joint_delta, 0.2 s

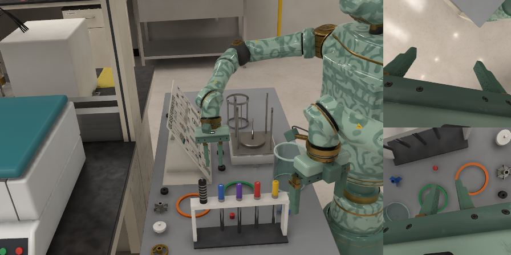R joints 87 29 -97 84 -107 72 -44, 524 -80 199, 6 32 -95, 98 -21 -1, 32. L joints 92 70 -72 110 143 -132 9, 411 368 369, 0 1 -100, -99 -17 0, 110. Torso joints 399. Base. Camera 821 1002 982, -18 -85 -50, -97 24 -6

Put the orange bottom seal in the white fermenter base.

R420485507480398395741500 L500500500499500500499500 B500500500
